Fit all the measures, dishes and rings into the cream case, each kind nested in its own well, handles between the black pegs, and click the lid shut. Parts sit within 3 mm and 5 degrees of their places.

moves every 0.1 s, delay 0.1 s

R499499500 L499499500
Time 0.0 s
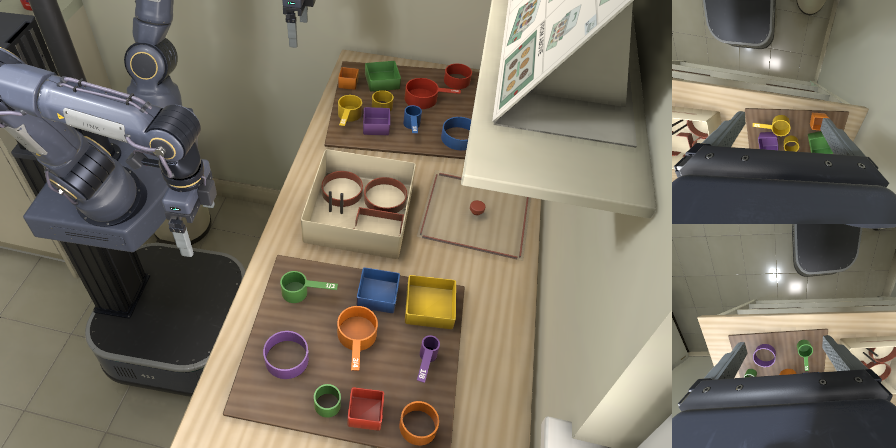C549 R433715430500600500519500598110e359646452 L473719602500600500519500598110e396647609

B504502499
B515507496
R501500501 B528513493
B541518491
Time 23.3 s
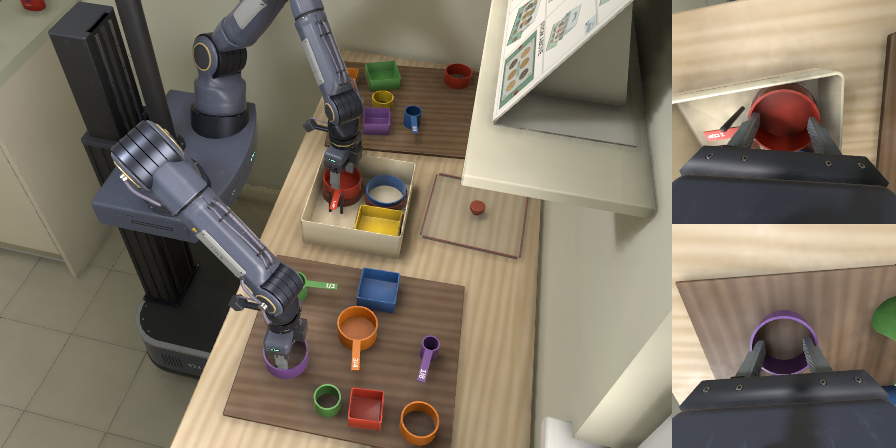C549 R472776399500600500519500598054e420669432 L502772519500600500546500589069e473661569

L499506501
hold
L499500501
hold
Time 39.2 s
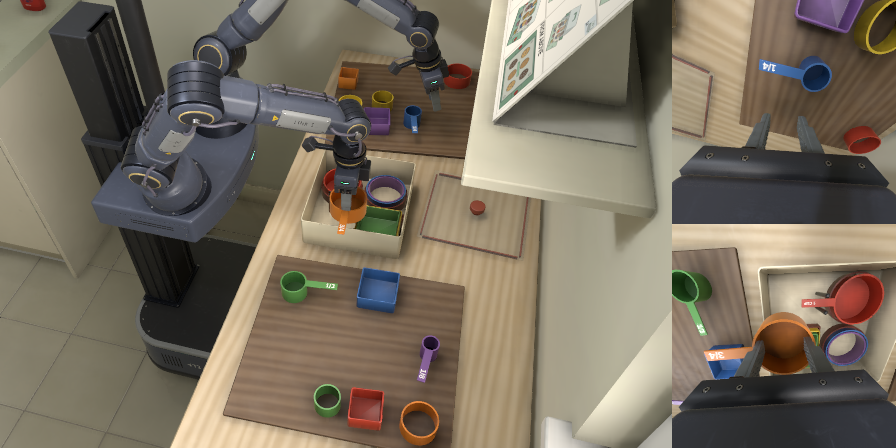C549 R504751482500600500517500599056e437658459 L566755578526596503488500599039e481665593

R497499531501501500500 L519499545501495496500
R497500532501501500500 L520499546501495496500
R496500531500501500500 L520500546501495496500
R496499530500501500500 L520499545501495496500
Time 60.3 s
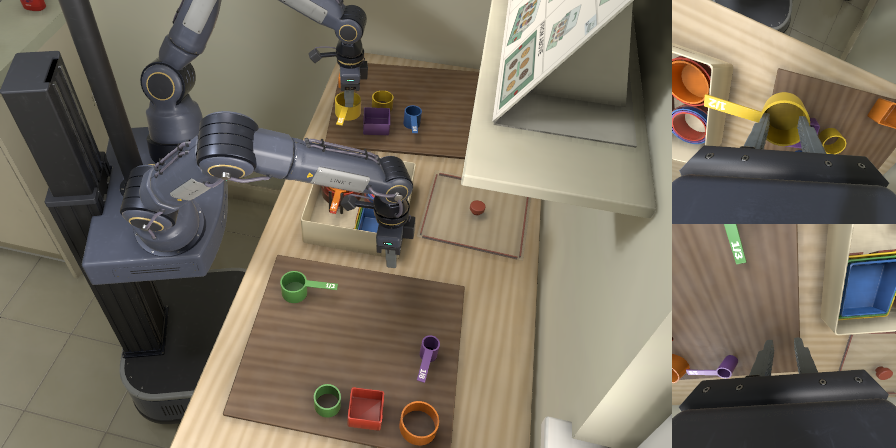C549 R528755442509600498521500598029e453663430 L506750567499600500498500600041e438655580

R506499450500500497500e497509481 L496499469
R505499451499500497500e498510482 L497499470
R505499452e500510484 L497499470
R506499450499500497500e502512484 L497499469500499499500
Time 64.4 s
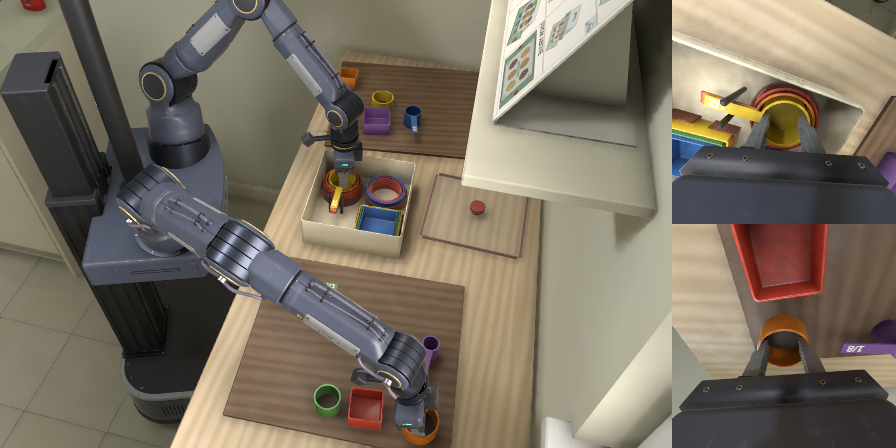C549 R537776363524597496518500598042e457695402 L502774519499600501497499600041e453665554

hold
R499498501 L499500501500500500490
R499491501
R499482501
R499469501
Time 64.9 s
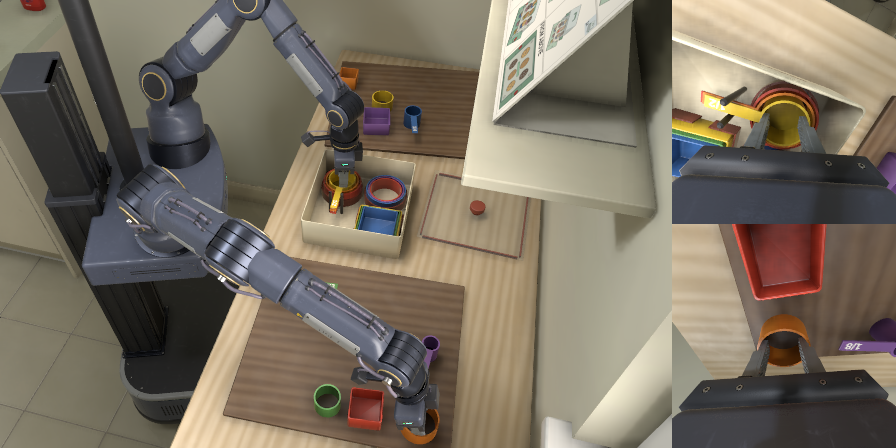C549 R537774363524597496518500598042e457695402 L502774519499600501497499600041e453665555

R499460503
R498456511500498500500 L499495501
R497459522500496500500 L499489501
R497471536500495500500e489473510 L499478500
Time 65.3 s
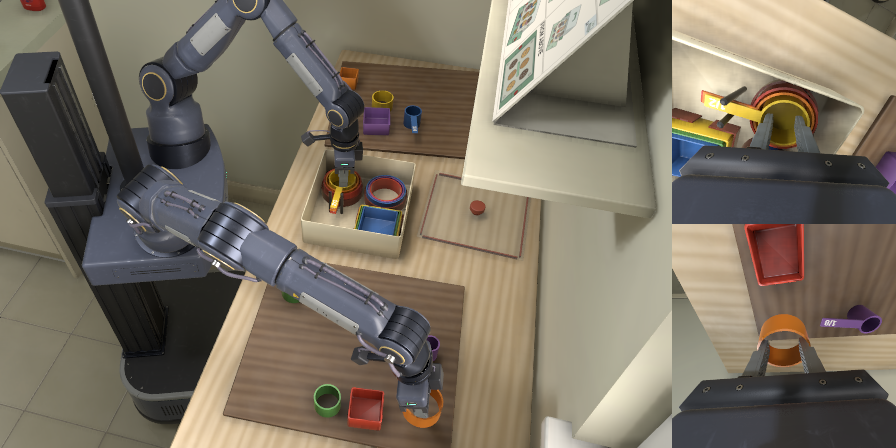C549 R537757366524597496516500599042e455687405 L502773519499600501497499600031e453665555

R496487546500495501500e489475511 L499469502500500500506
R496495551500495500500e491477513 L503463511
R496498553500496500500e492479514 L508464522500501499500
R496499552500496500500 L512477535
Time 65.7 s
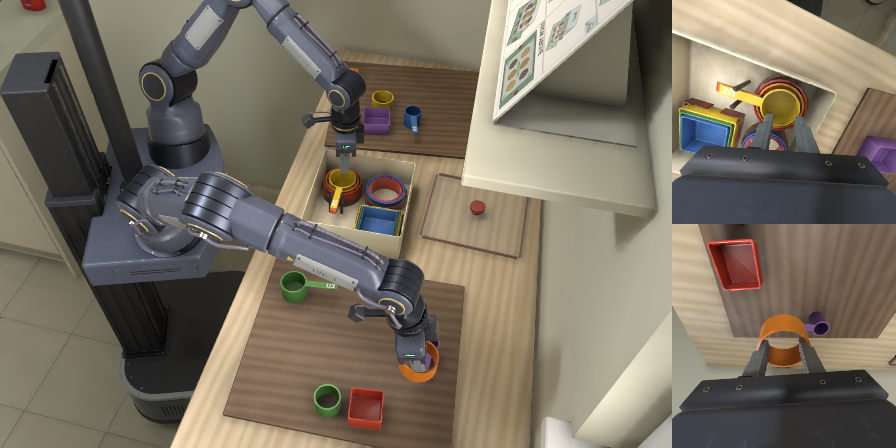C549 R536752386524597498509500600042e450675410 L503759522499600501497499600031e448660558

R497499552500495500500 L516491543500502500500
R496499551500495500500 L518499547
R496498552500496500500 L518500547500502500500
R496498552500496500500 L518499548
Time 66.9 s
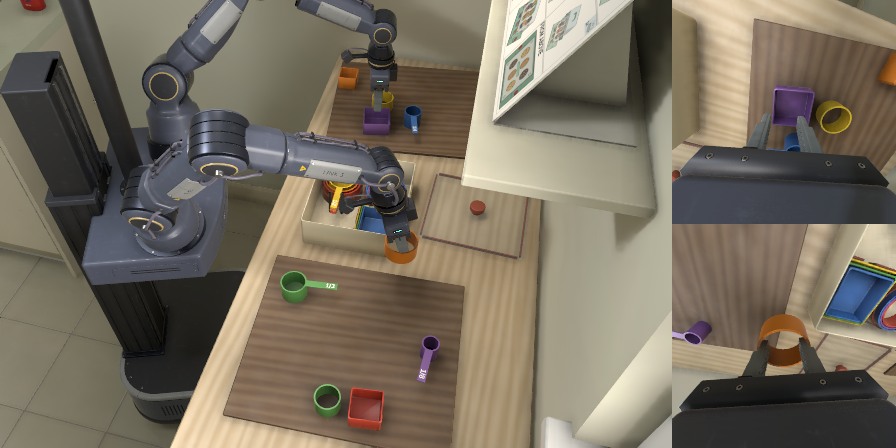C549 R533752454524597502488501599042e450661431 L526759579499600500504500600037e453669583

R496499551501496500500e512503515 L501512506
R495500551500496500500 L500506501
R496499551500495500500
R496499552500495500500
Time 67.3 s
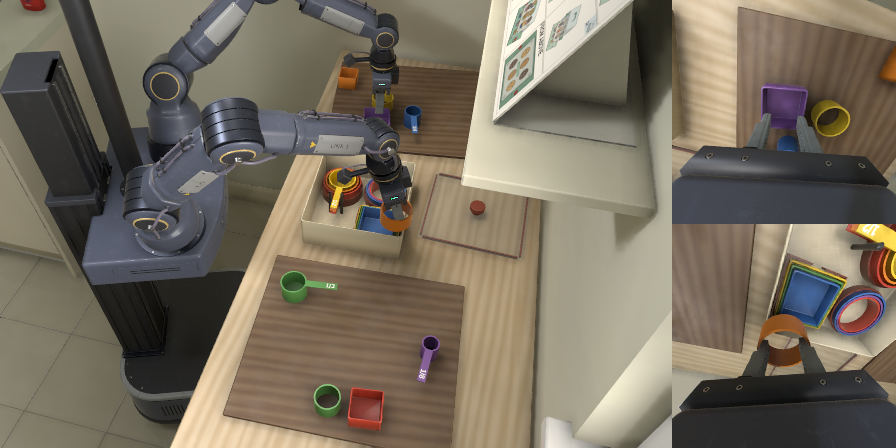C549 R532752476524597504482500598042e454661438 L527764582500600500504500600037e456673584

R496499551500495500500
R496499550501496500500
R496500550501496500500
R497501544500496500500
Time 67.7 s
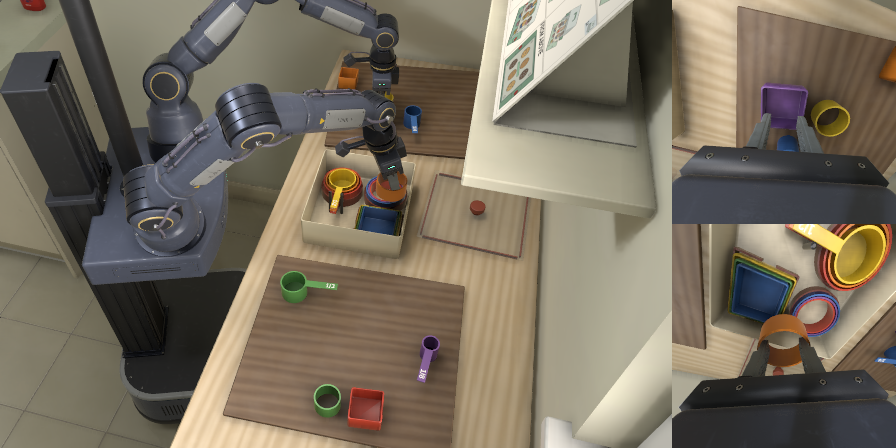C549 R530752499523597506475500597042e460663449 L528764582500600500504500600037e456673584

R497503535500497500500
R498504523500497499500
R498505512
R498503505
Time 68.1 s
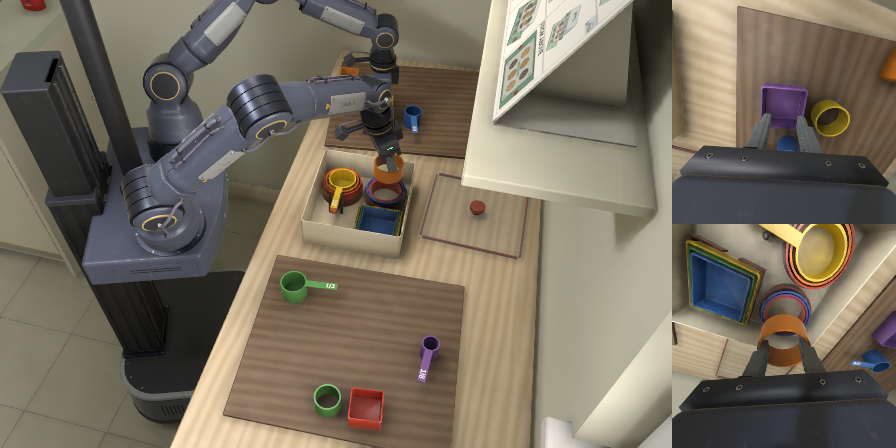C549 R530754513523597507471501596042e463665459 L528764582500600500504500600037e456673584

R499500501
hold
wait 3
R499499498 L498499498
R499500498
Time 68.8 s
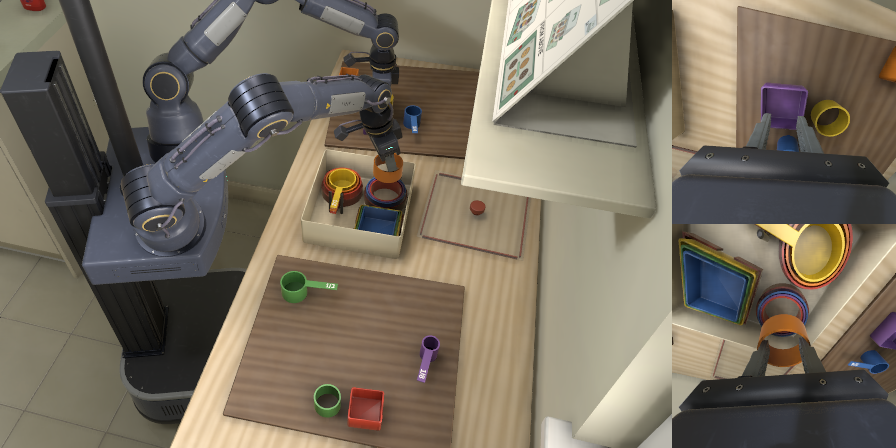C549 R530754514524597507470500596042e464666460 L528764582500600500504500600037e456673584

R499500498 L499499499
hold
hold
hold
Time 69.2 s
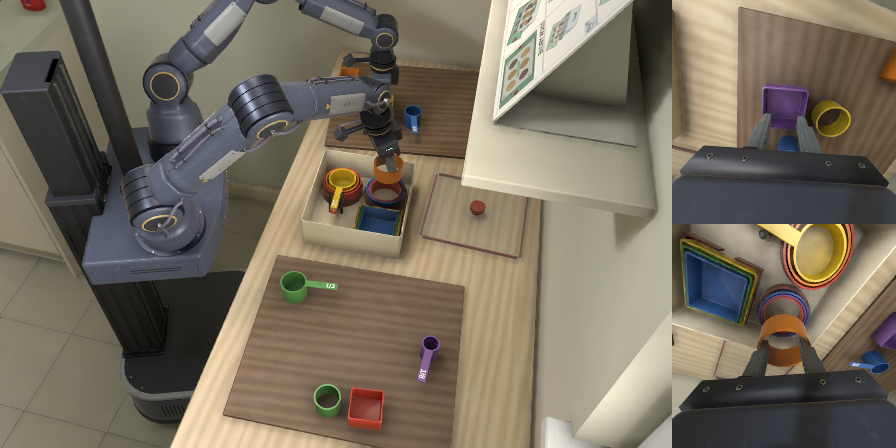C549 R530754513524597507470500596042e464666459 L527764582500600500504500600037e456673584

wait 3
R499510500501500500500 L497508499
R498521500 L496517499500501500500
R499529499 L496521499
R499531500e512514503 L498520499
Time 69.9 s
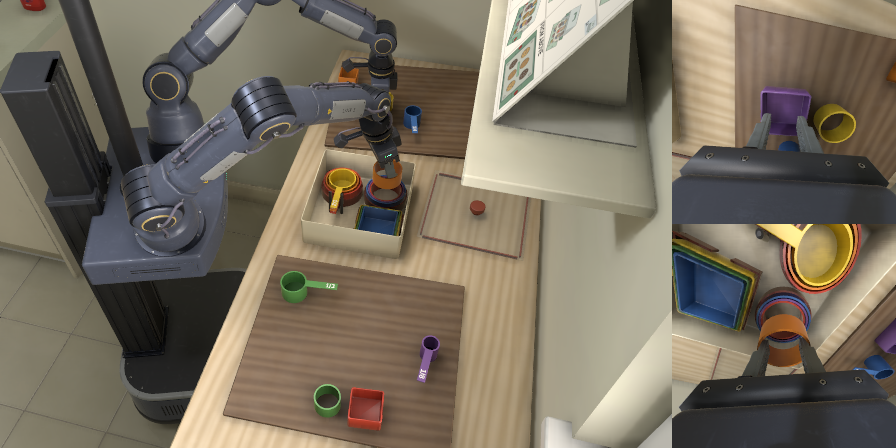C549 R530759513523597508470500596042e465667460 L527768582500600500505500600037e456674584

R499527499 L499514500
R499520499 L499508500500500499515
R499517499 L499503500
R499515500 L499500499500500500500
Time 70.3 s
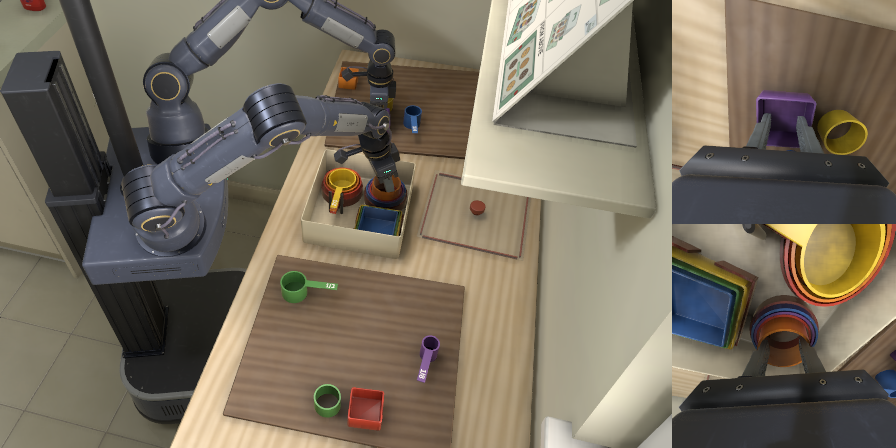C549 R530772513523597508470500596042e469672461 L526775582500600500505500600037e458676585

R499513500
R500509500 L499499499
R500504500
R499501500
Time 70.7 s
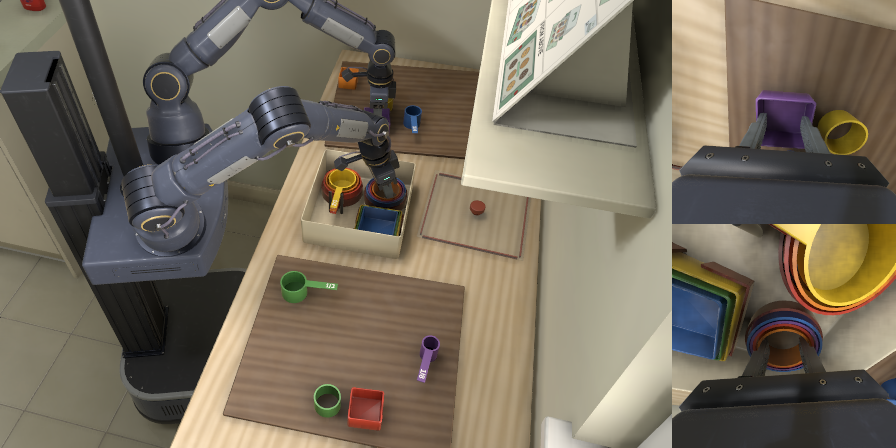C549 R530777513523597508470500596042e471674463 L526775581500600500505500600049e458676585

hold
hold
R499500499500500500490 L499493500
L499485500
L499477499
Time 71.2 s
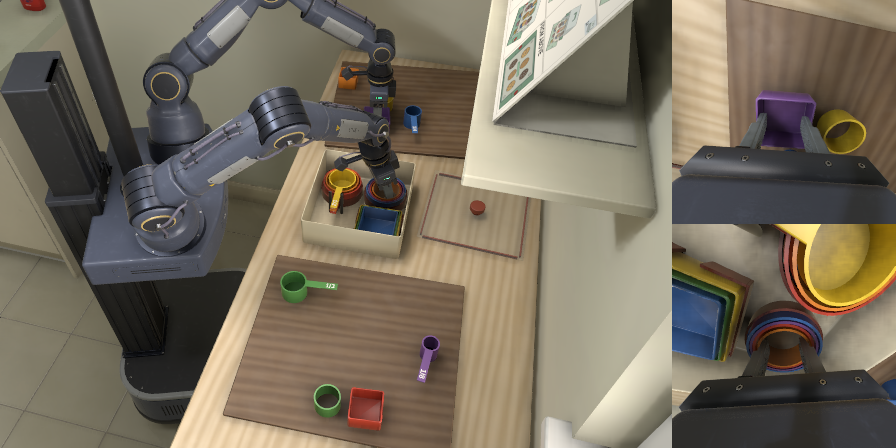C549 R530777513523597508470500596042e471675463 L526774582500600500505500600049e458676585

R499499500 L499471498
R499496500 L499467495
R499490500 L499466489500501500500
R499479499 L498469481500502500500
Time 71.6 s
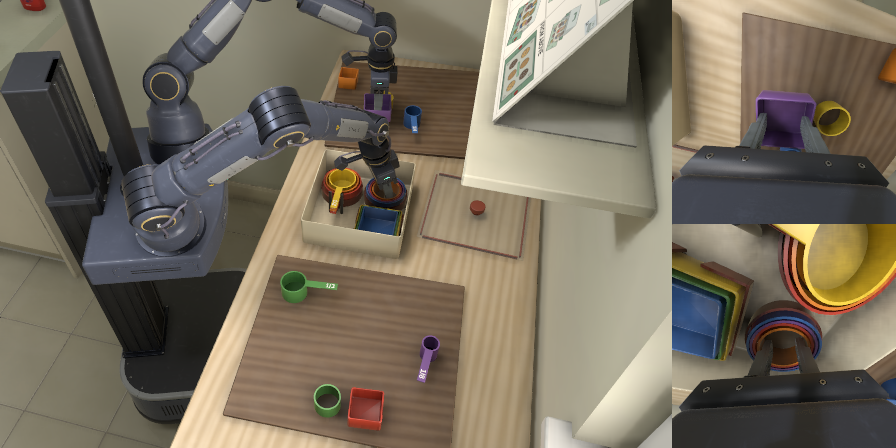C549 R530776513523597508470500596032e471674463 L526760580500600500505500600049e454671584

R499469498500500500484 L498473474500502500500
R497461497500498500500 L498484467500502500500
R494458493499495501500 L498493461500502500500
R485468480499494503500 L497498458500502500500
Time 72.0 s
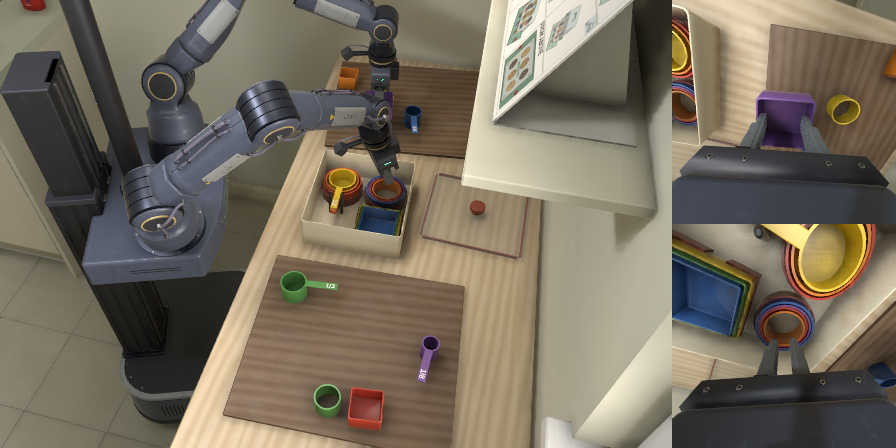C549 R529762512523597508468500595016e467669460 L526751568500600500509500600049e452667579

R477482468499493503500 L497499457500502500500
R472494463499492503500 L498499458500502500500
R471498462498491503500 L498499457500502500500
R470500461498492504500 L497500457500502500500
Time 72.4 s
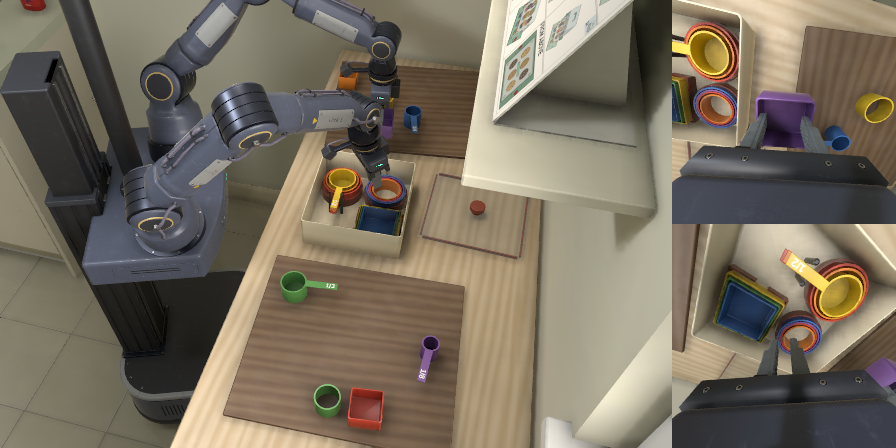C549 R519755499518598509458500591016e458662448 L525751549500600500512500599049e453666571

R470499462498492504500 L497499457500502500500
R471499463498492503500e479493474 L498499459500502500500
R471500462498492503500 L498499459500502500500
R471500461498492503500 L497500458500502500500
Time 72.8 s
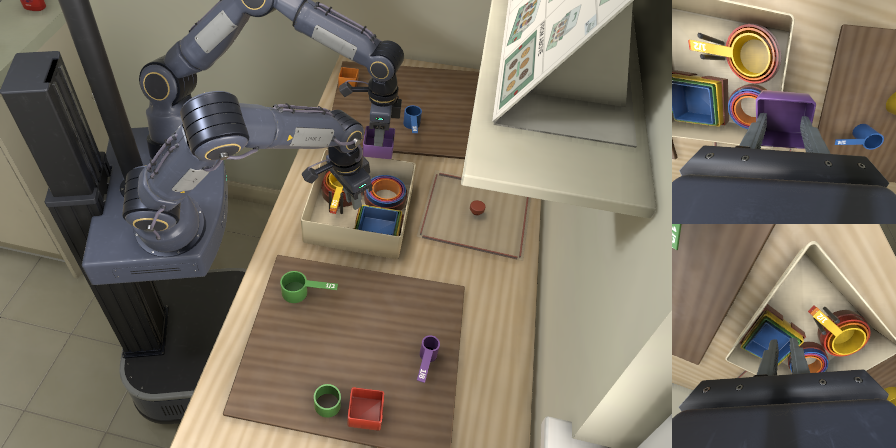C549 R508755484513599508448500585016e448657437 L524751533500600500514500599049e456667561

R471499462498492503500 L497499458499502499500
R471499463497492503500 L498499459499502499500
R470500462497492503500 L498499458500502500500
R471500462497492503500 L497500458500502500500
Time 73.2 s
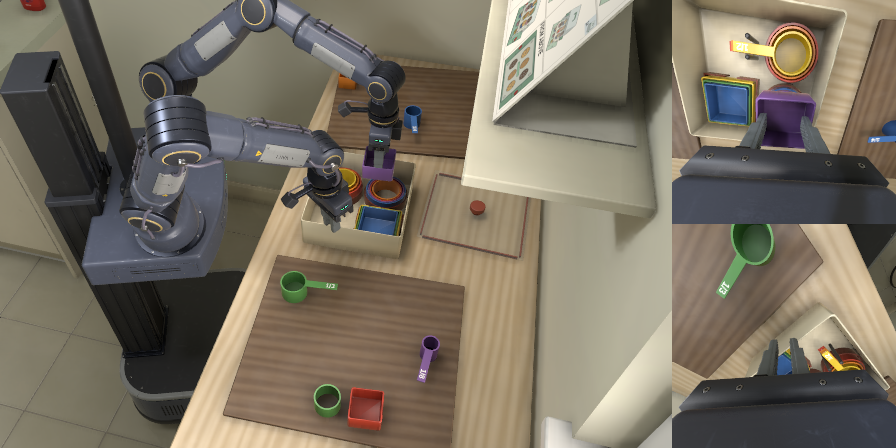C549 R495755467508599506438500578016e435653429 L524751514500600500517500598049e458670551

R471500462497492503500 L497500460500502500500
R471502462497492503500 L498500462500502500500
R472506465498492503500 L498501466
R477512471498493503500 L498502471499502499500
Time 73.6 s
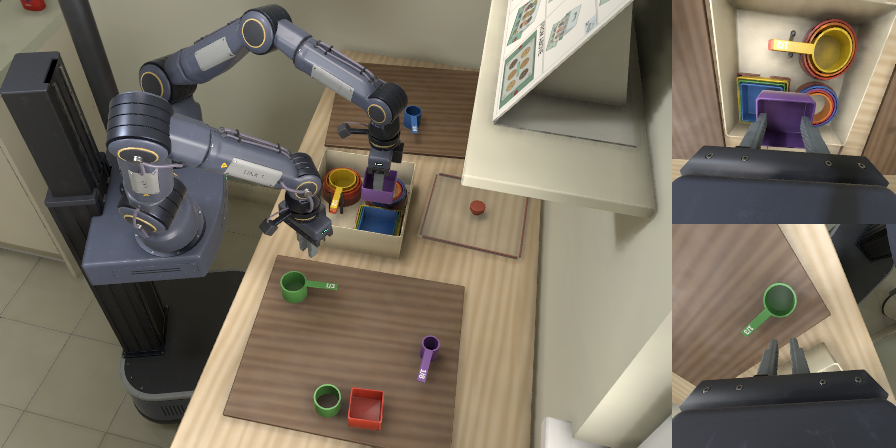C549 R481756448503600503427500569016e422649427 L523751494500600501520500598049e460677539

R483516479497494502500 L498503477
R490515489498496501500 L499504483500501500500
R496511497499498500500 L499504491
R498506499499499500500 L499502497
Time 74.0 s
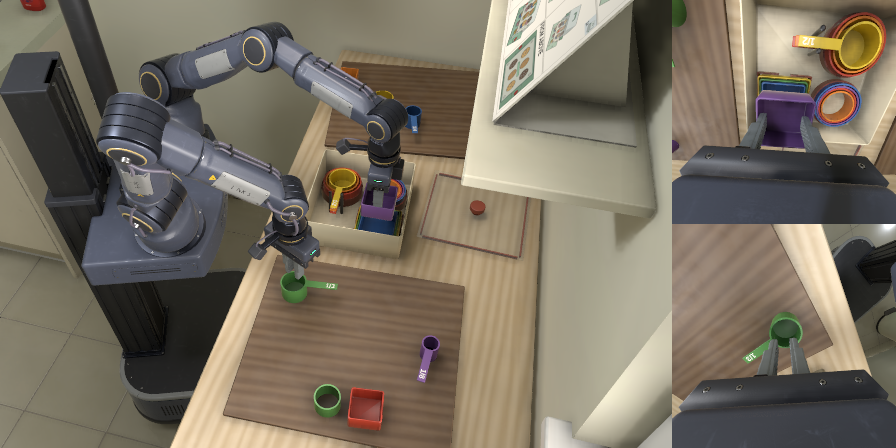C549 R475762440500600501422500563016e420649426 L523753485500600500522500598049e460682531

hold
hold
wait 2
R500499502
L498499502
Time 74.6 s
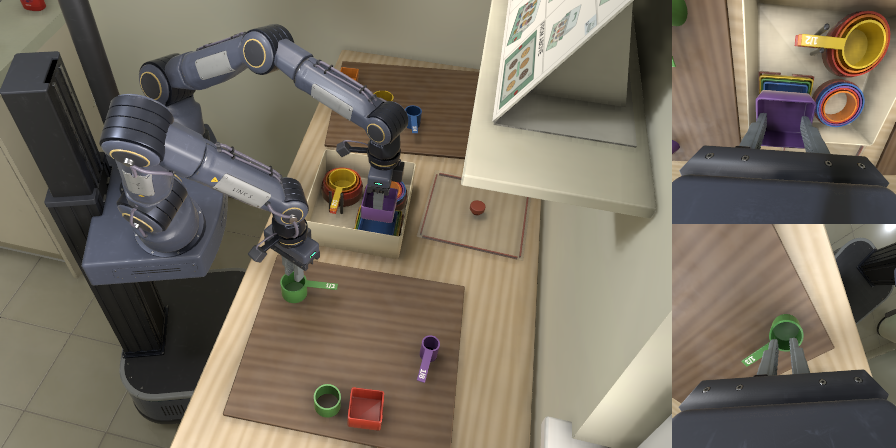C549 R475764440500600500422500562016e421650425 L523754483500600500522500597049e461683530

hold
hold
hold
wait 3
R497507501500499500500 L500507501
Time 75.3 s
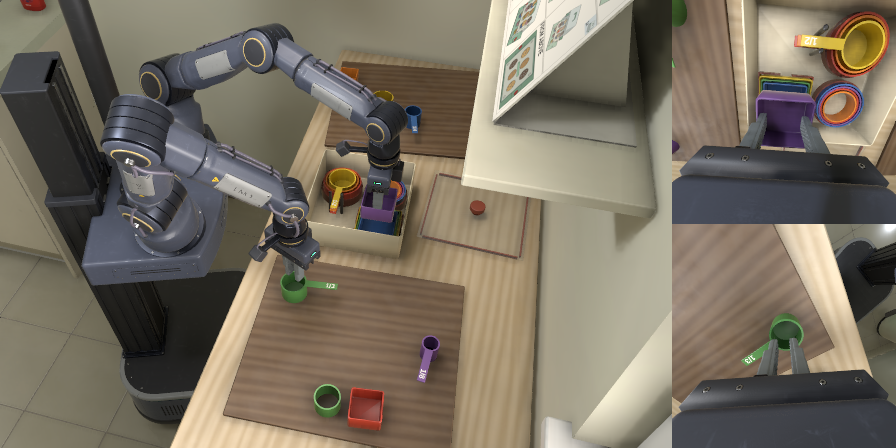C549 R475764440500600500422500562016e421650425 L522754484500600500522500597049e460683530

R495516502 L500515501500500499500
R496520502 L499522501
R498519501 L499523501
R499514500 L499522501
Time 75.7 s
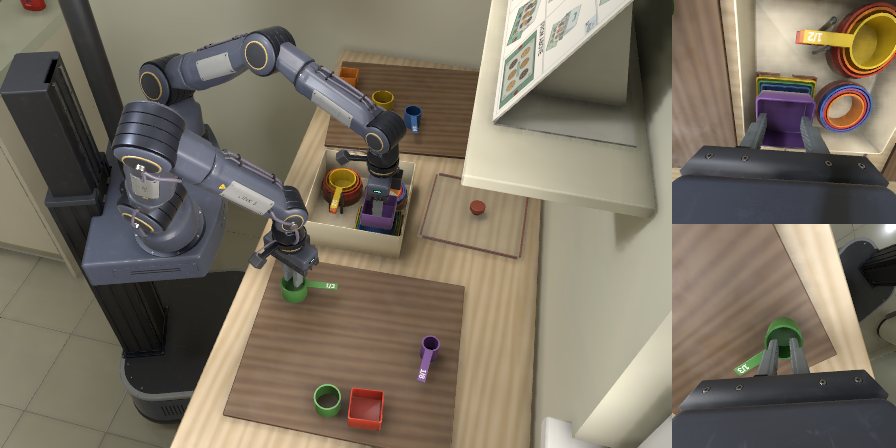C549 R474771440500600500421500562016e426652424 L523761484501600501522499597049e461684530

R499508501500500500515 L499519501
L499517502
R499500501 L499515502
L499513501
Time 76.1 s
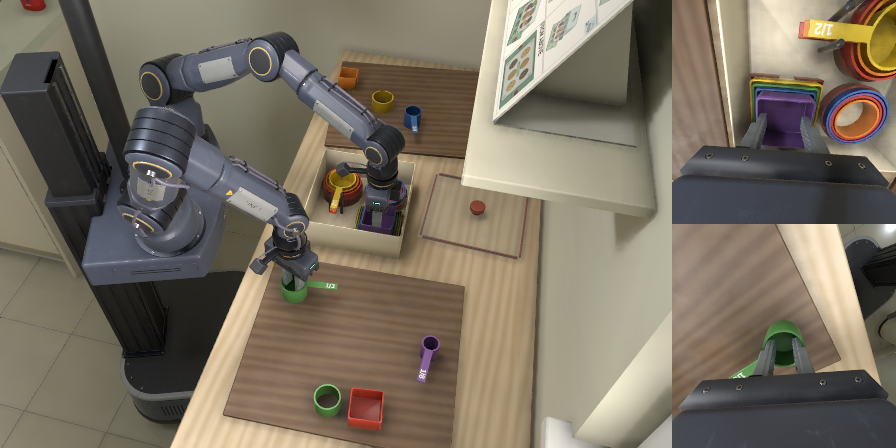C549 R474775440500600500421500562028e430654423 L523770484501600501522499598049e463687530

L499509500
L499504501
hold
hold
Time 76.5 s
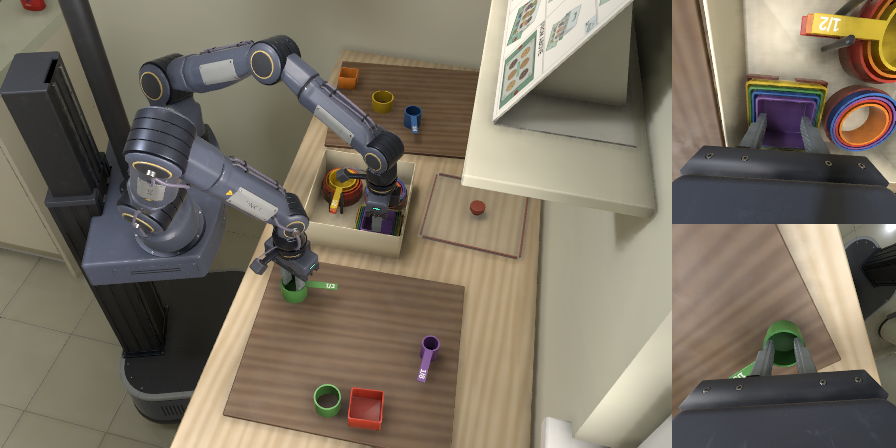C549 R474775440500600500421500562028e430654423 L523773484501600500522499598049e464689529

hold
R499492501 L499500501500500500490
R499484501
R499475500
R499470501500501500500 L499499501
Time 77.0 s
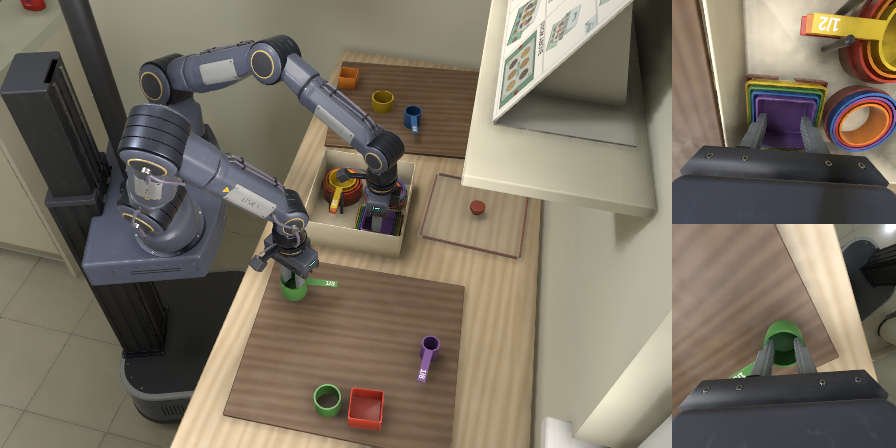C549 R474771440500600500421500562028e427652424 L523773484500600500522500598049e464689530

R500467503500506500500 L499494500
R501468507500510500500 L499488500
R503472512500513500500 L499478500
R504479517500515500500 L498469503500500500482
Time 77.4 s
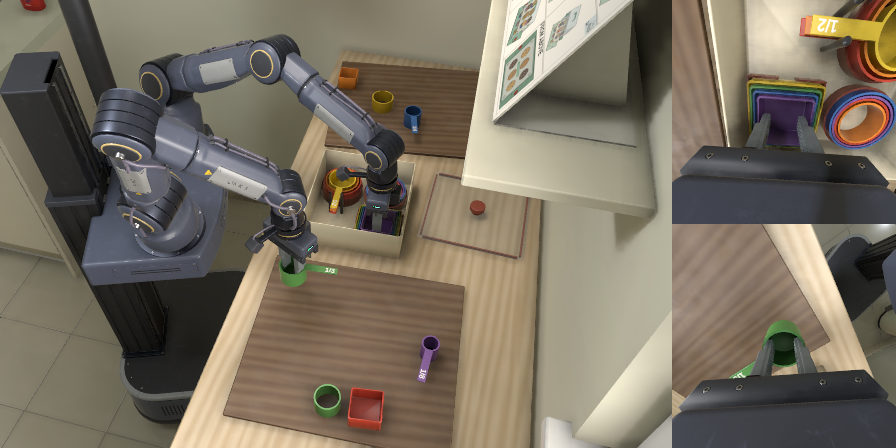C549 R475758442500600500427500568029e417648427 L523771484501600500522500598039e463688529

R506485522500516500500 L499465513e496484514
R508490526500516500500 L501465525
R509495529500516500500 L502478538
R509497530500516500500 L503492546
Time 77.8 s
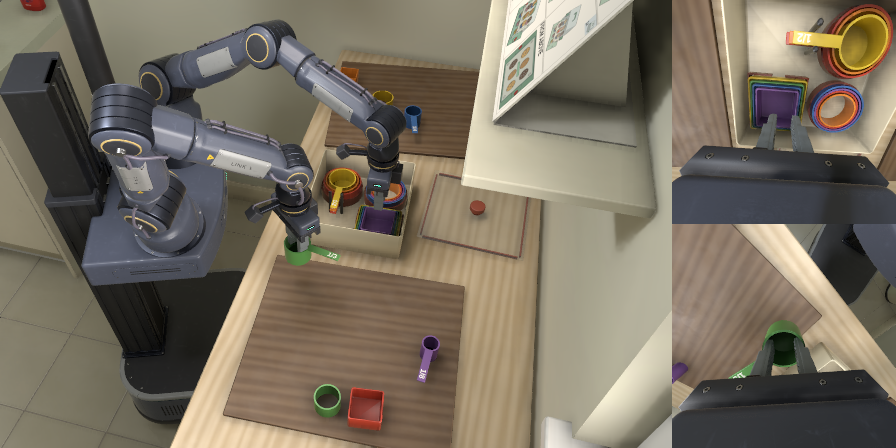C549 R477751449500600500442500582029e417648429 L523759487501600500522499598021e461681535

R509499530500516500500 L503499550500499500500
R509499529500516500500 L502499551
R509499529500516500500 L502499551
R508499529500515500500 L502499551
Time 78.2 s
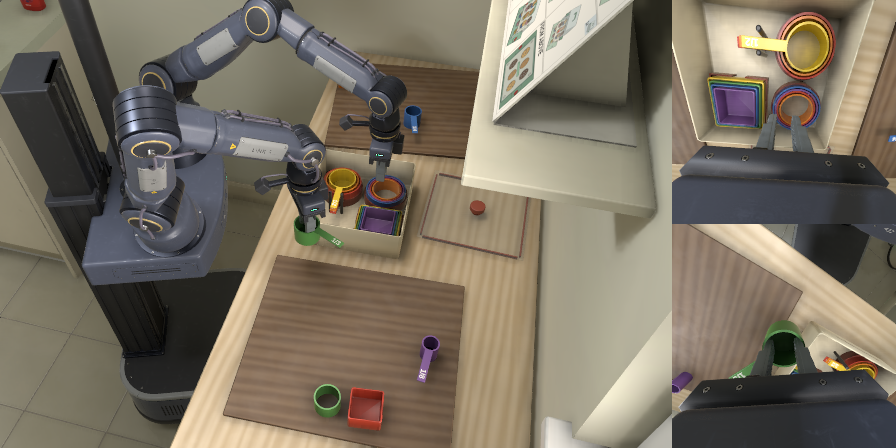C549 R482750463500600500467500594029e426649430 L525755510501600500521500598021e460674549

R508500529500515499500 L503499550
R509500530501516499500 L503499551500499500500
R509499530501516500500e523506509 L502499550
R509499529500516500500e522507511 L502499549
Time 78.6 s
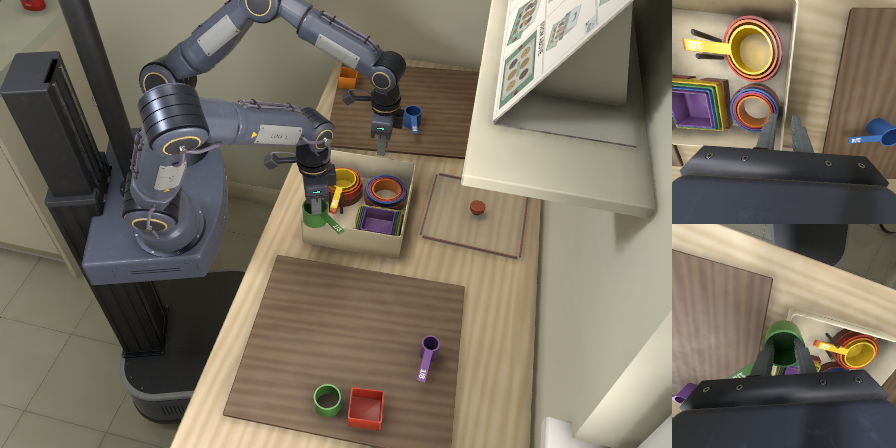C549 R487751476500600500490500599029e435651433 L527755532501600500521500598021e458670562

R509499529500516500500 L503499549
R508499529500516500500 L502499549500499500500
R508499529500516500500 L502499550
R508500529501515499500 L503499549
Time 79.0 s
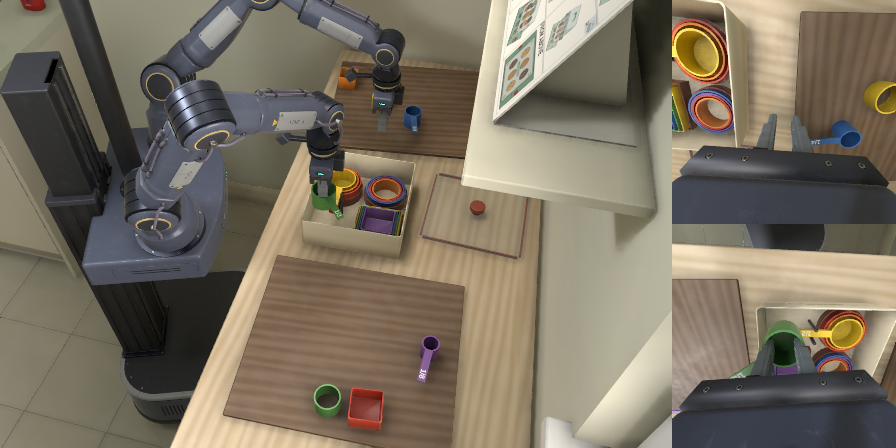C549 R491750489500600500515500599029e444653440 L528755554501600500520500598021e456670573

R509500529501515499500 L503500550
R509499528500516500500 L502499550
R509499528500516500500 L502499549
R508500528500515500500 L503499548500499500500
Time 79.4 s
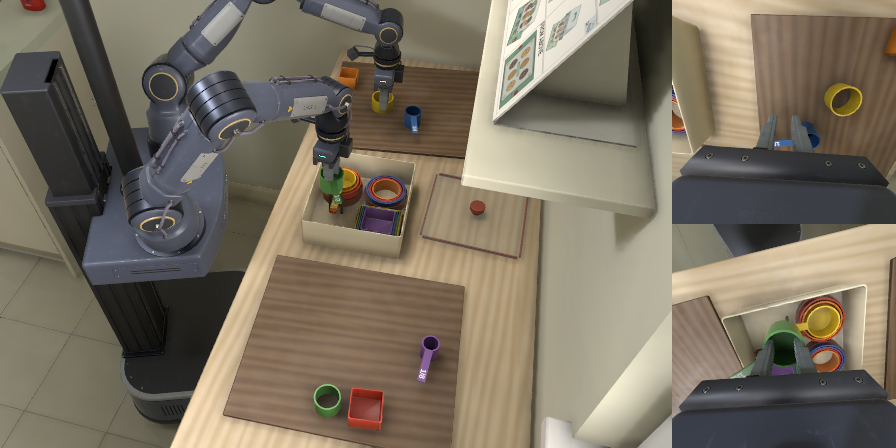C549 R496750502500600500538500592029e450656448 L530755576500600500520500598021e455671582

R508501527500514499500 L503502548
R508501526500514499500 L503506548
R507502522501513500500 L501512539
R505503517501510500500 L501516527
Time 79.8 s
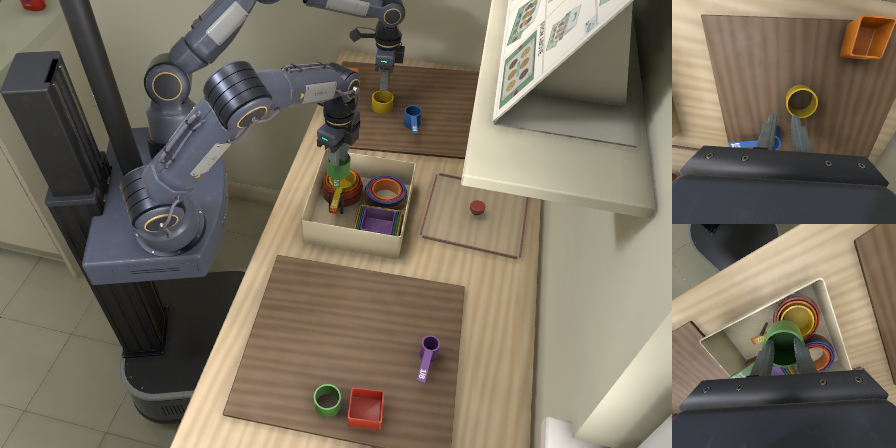C549 R499751512500600499556500583029e455658459 L532756595500600499519501598021e456677590

R503503510500507499500 L500515514501499500500
R501503506500505499500 L500512505
R500502502 L499506500
hold
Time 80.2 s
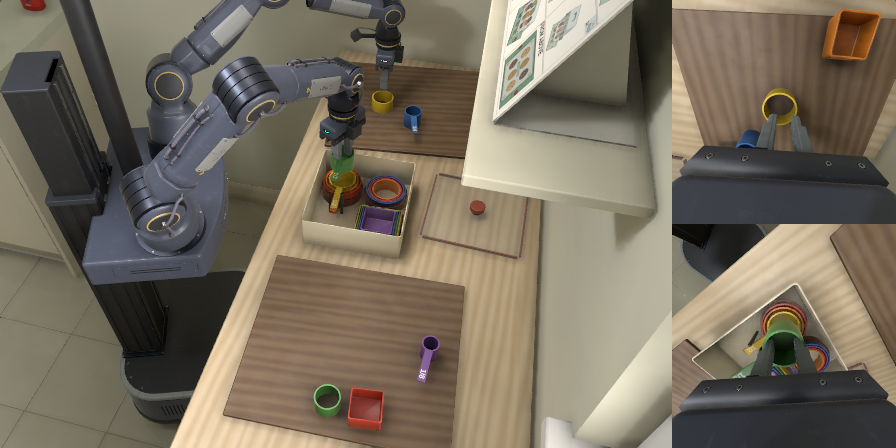C549 R502752519500600500567500574029e458660464 L532763606500600500518500598021e458681593

hold
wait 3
R499499497 L499498498
L499498497
hold
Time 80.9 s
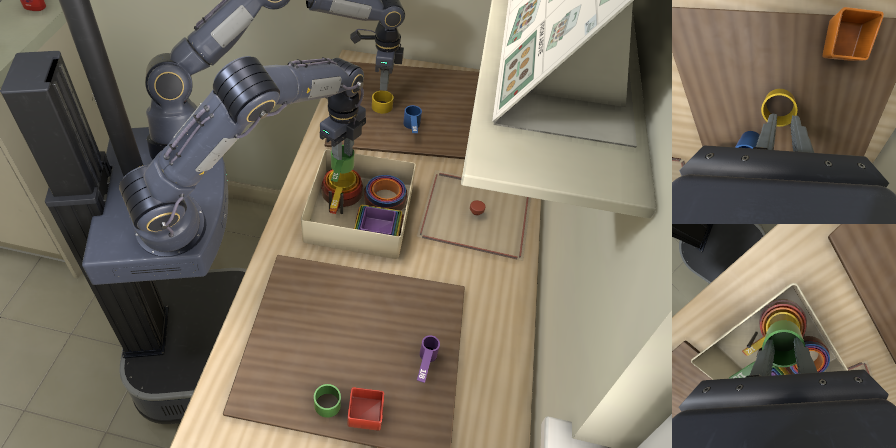C549 R502753520500600500568500573029e458660464 L532764606500600500518500598021e458682593

hold
hold
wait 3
R499507499 L498509496
R499516498 L497519494
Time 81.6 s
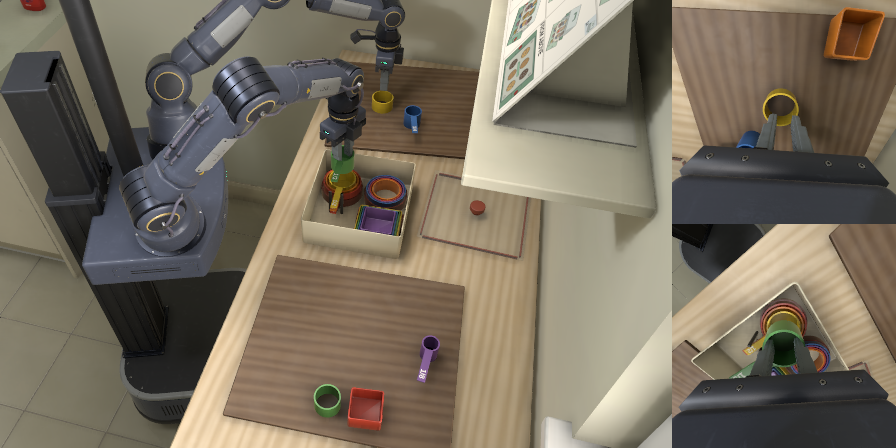C549 R502753519500600500568500573029e458660463 L532764605500600500518500598021e458681593

R499522498e511509501 L498523496
R499523499 L499521498
R499522499 L499516499
R499520499 L499509500500500500516
